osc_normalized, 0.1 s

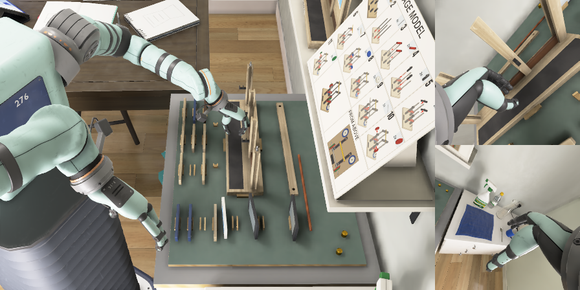R 431 -54 453, 0 0 -100, 100 0 0, 81, tips 13 -10 103, 18 89 104, 3 90 105. L 295 511 78, 0 -1 -100, -86 -52 1, 21, tips 12 -23 104, 17 -56 105, 4 -56 106. Base. Camera 746 -316 1106, -34 56 -76, 85 53 0

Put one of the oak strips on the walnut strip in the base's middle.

[-0.002, 0.000, 0.001, 0.000, 0.000, 0.000, -1.00, 0.000, 0.000, 0.000, 0.000, 0.000, 0.000, 0.000, 0.000, 0.000, -0.129, -0.041, -0.025, 0.011, -0.004, 0.008, 0.46, 0.000, 0.000, 0.000, 0.000, 0.000, 0.000, 0.000, 0.000, 0.000, 0.000, 0.000, 0.000]
